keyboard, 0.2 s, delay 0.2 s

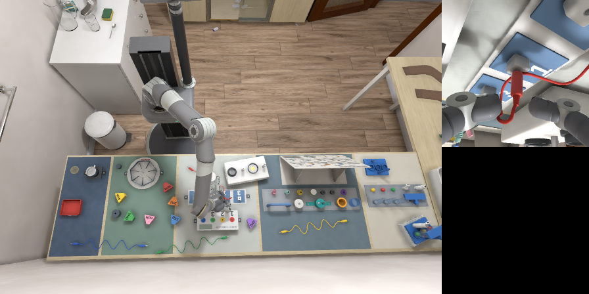R 72 1439 182, 49 82 29, -51 0 86, 26, tips 0 -26 158, 30 125 157, 0 23 160, -30 123 158. Base. Camera 2279, 3 94 33, 100 -3 0

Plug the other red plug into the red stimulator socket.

> a13 r19 s5 x1 middle 0 -1 0
